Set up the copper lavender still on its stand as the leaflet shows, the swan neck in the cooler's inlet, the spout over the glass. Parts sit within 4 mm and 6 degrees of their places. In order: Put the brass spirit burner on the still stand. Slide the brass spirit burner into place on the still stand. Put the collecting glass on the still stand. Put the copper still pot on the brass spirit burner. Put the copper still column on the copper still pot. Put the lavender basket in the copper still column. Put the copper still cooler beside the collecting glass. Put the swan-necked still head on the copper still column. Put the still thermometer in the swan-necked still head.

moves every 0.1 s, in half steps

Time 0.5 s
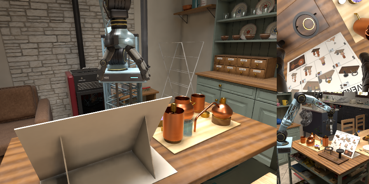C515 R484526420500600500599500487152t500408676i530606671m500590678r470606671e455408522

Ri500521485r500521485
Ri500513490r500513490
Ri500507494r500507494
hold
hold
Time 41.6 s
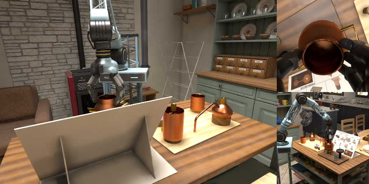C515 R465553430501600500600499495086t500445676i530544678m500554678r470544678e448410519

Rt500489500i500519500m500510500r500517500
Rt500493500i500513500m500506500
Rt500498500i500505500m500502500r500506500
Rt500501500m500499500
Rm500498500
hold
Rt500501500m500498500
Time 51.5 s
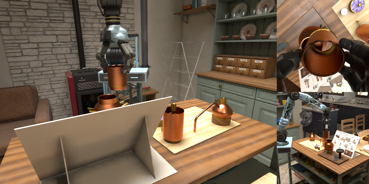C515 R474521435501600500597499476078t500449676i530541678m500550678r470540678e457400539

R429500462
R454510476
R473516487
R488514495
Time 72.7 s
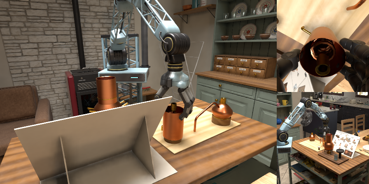C515 R537567421500600500586500449084t500445676i530542678m500552678r470543678e488427500

R500450500
R500450500
R498462501
R498480501
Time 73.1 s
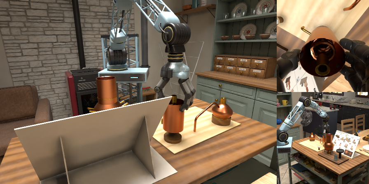C515 R537557421500600500586500449084t500445676i530541678m500552678r470543678e486424503

hold
R500496500
hold
hold
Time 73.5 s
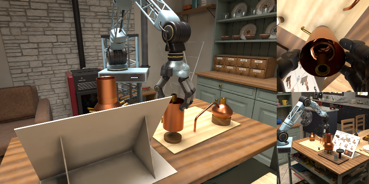C515 R537556421500600500586500449084t500445676i530541678m500552678r470543678e486423504

hold
R498480501
R495460497
R485436492
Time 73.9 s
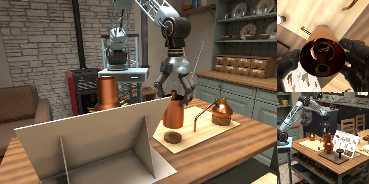C515 R537551421500600500586500449084t500445676i530541678m500552678r470543678e485422505

R475422484
R457408473
R442406462
R429410453500502500500
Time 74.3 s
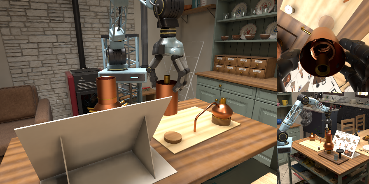C515 R527533414500600500586500449084t500445676i530541678m500552678r470543678e480418509

R421420449
R416428445500502500500
R413434441
R409440442
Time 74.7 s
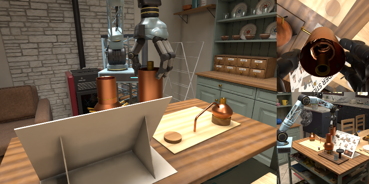C515 R509518402500600500586500448084t500445676i530541678m500552678r470543678e473417508

R404446448500502500500
R396454456
R390462462498502501500
R385474474
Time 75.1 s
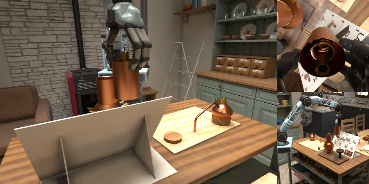C515 R487509393501600499585499447084t500445676i530541678m500552678r470543678e465419505

R382484485499502502500
R380498500
R380510511500502500500
R384522524500502500500
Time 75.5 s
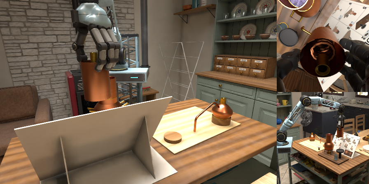C515 R462511393500600499584499446084t500445676i530541678m500552678r470543678e455418506

R386530532
R392538538501502502500
R395542540
R399548539
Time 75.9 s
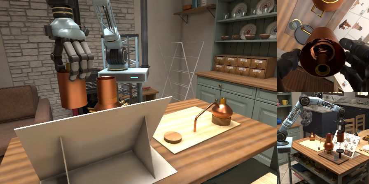C515 R439520400500600499584500446084t500445676i530541678m500552678r470543678e447416511

R403552538500502500500
R418556533
R437556526
R463546515
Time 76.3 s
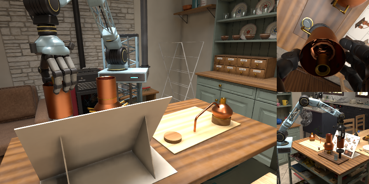C515 R423532406500600499583499445084t500445676i530541678m500552678r470543678e440416512

R483532507
R497516503
hold
R500496500
hold
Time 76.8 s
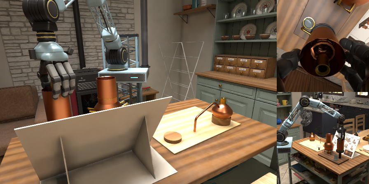C515 R421536407500600499583500445084t500445676i530541678m500552678r470543678e438417511

R500498500
R501508502
R499520502
R498524501
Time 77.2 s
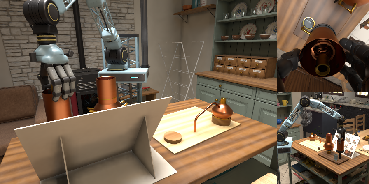C515 R421539407500600500583500445084t500445676i530541678m500552678r470543678e438418510

R500520500
R502516499
R501512502
R500506500
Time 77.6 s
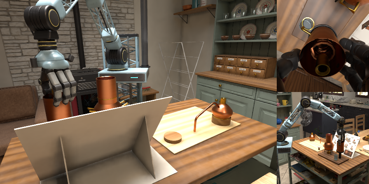C515 R421543407500600500583500445084t500445676i530541678m500552678r470543678e438419509

hold
R500498500
hold
R500500500t500519498i500492499m500485499r500490498
Rt500507500i500497500m500495500r500496500
Rt500499500i500501500m500501500r500501500
hold
Ri500501500m500501500r500501500
Rt500499500i500501500m500501500r500501500
Rt500498500i500503500m500503500r500503500
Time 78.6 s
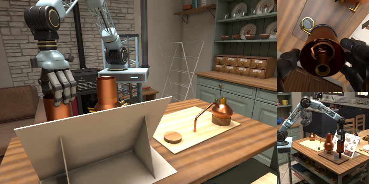C515 R421543407500600499583500445089t500443676i530543678m500555678r470545678e438419509

Rt500493500i500510500m500506500r500509500
Rt500490500i500518500m500509500r500517500
Rt500492500r500514500
Rt500497500
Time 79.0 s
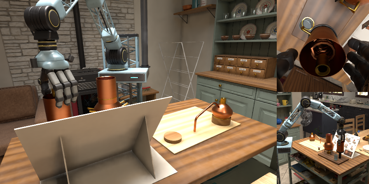C515 R421543407500600499583500445106t500434676i530560678m500563678r470560678e438419509

Ri500503500m500500499
Rt500502500m500498500
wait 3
R500482500
R500462500
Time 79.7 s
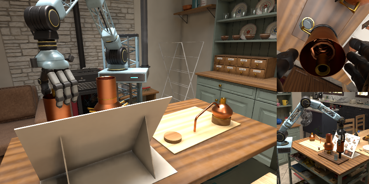C515 R421542407500600499583500445102t500436676i530562678m500561678r470562678e438419509

R501436502
R503424503t500498500i500502500m500502500r500502500
R514428506t500495500i500506500m500506500r500506500
R531442514t500492500i500509500m500509500r500509500
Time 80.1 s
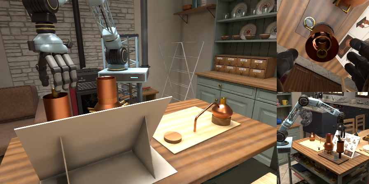C515 R422529407500600499583499445104t500435676i530563678m500562678r470563678e440415514

R560456529502502499500t500493500r500507500
R588466542502506499500
R609476548500508500500
R616484553500508500500
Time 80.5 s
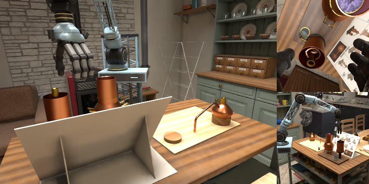C515 R439520415500600499581499442119t500428676i530570678m500570678r470570678e447408524

R610490552502508499500
R598494545502506499500
R572498534
R548498522
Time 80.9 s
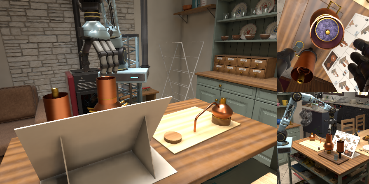C515 R460518425499600499579500439119t500428676i530570678m500570678r470570678e455403532

R522498511
hold
R500500500
hold
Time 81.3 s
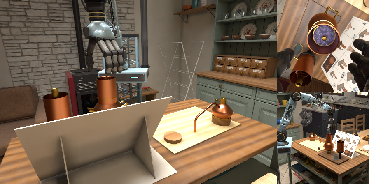C515 R463518426500600500579500439119t500428676i530570678m500570678r470570678e456403533

hold
Rt500496500i500509499m500503500r500509499
Rt500490502i500521496m500510501r500521496
Rt500487502i500537490m500516501r500536490
Rt500484499i500542482m500515499r500542482
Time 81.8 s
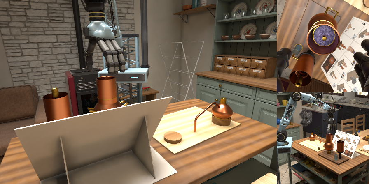C515 R463518426500600500579500439134t500421677i530586676m500578679r470586676e456403533

Ri500531483m500509499r500532483
hold
Ri500506495
Rr500502498
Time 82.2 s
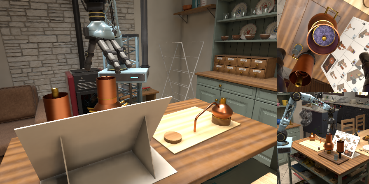C515 R463518426500600500579500439152t500408676i530624657m500590678r470623659e456403533

R499500502t500502500m500498500
R491500513t500506500m500494500
R484502525500498500500t500509500m500492500
R479502537500496500500t500510500m500491500
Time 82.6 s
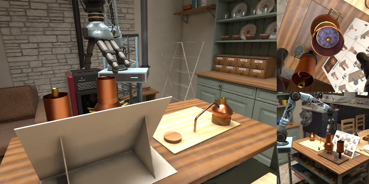C515 R461518429500600500579500439147t500414676i530625657m500584678r470622659e455402535

R478502539500496500500t500506500m500499500
R478504539500494500500t500504502i500498501m500491503r500501499
R477512538t500497500i500499500m500499500r500502498
R482526526t500500499i500501499m500498499
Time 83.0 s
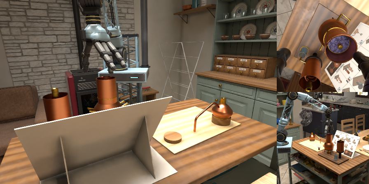C515 R456520438500600499581499442136t500418677i530623658m500577680r470621660e455400542

R491538511500498500500t500503499m500500498r500503497
R499544502t500504499m500498499
R500540500t500508502i500497503m500487502r500502498
R501532502t500499500i500499500m500499500r500504497
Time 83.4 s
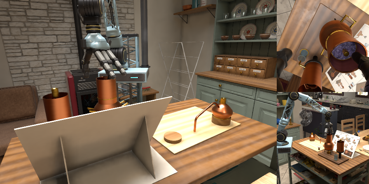C515 R455528439500600500582500443127t500423676i530625657m500573679r470621661e454401539

R501526502t500502501i500499500m500496501
R500522500t500499499i500501499m500505499
R498520501i500502499m500504499
R496512501
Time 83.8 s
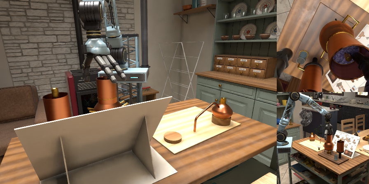C515 R455533439500600500582500443127t500423676i530625657m500574679r470624657e454401537

R495504504
R493500504
R494498502
R498496499
